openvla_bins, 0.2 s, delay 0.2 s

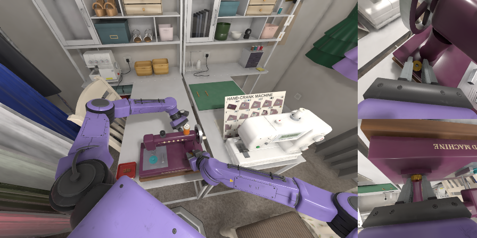R 66 188 638, -29 -2 96, -91 31 -27, 25. L 47 102 717, 47 86 17, -73 49 -47, 25. Base. Camera 719, 0 -68 -74

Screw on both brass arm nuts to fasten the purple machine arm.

128 129 129 128 179 184 0 128 128 128 128 179 184 0 128 128 128
